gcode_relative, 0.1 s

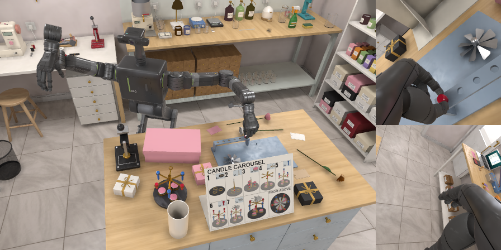R 479 -247 455, 0 0 -100, 100 0 0, 96, tips 15 -12 123, 21 106 124, 4 106 125, -13 107 122, -28 104 102. L 246 693 89, 0 0 -100, -91 -42 0, 3, tips 15 -33 124, 16 -60 126, 6 -44 70, -10 -40 62, -21 -40 56. Base. Camera 1431 575 1186, -73 -14 -67, -21 98 2

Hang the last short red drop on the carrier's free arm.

T1 G91 G1 X-0.4 Y-0.2 Z0.1
T2 G91 G1 X0.6 Y-1.0 Z10.9 A0.0 B0.0 C0.0 S0.0
T2 M100 (thumb) -0.3 2.3 0.8
T2 M100 (index) -0.3 -1.4 0.9
T2 M100 (middle) 0.1 -0.2 -2.5
T2 M100 (ring) 0.0 0.0 -1.6
